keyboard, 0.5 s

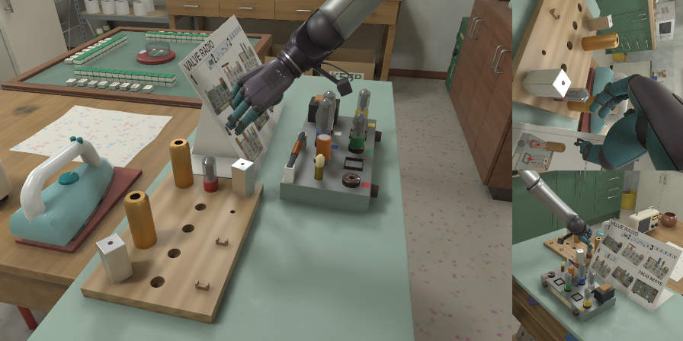R -27 369 726, -47 81 35, -60 0 -80, 39, tips 15 20 124, 24 74 125, 7 74 125, -10 40 66, -21 39 60. Base. Camera 525, -1 56 83, 100 1 0

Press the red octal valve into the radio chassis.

> a51 f21 s33 i1 q10 j2
